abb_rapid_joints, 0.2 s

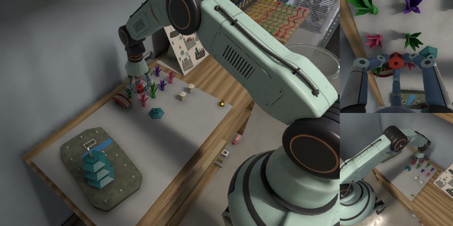R joints 11 62 64 1 50 -159, 630 -129 844, 1 0 -100, -83 55 0, 33, tips 0 -26 146, 21 12 146, -20 12 146. Torso joints 322. Base. Camera 73 374 1516, 40 -52 -75, -79 -61 0
MoveAbsJ [11.5,62.0,64.0,1.2,49.8,-158.8], vmax, fine, tool0;
g_MoveTo 33.0;
Set_thumb [0.0,-25.9,145.9];
Set_index [21.3,11.7,146.2];
Set_middle [-20.2,11.6,146.5];
Set_torso [321.6];
Set_base [0.0,0.0,0.0];

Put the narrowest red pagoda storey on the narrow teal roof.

MoveAbsJ [11.3,59.4,65.1,1.1,51.5,-158.6], vmax, fine, tool0;
g_MoveTo 18.1;
Set_thumb [0.0,-21.6,144.3];
Set_index [16.1,8.7,144.3];
Set_middle [-15.0,8.6,144.5];
Set_base [-0.1,0.0,0.0];
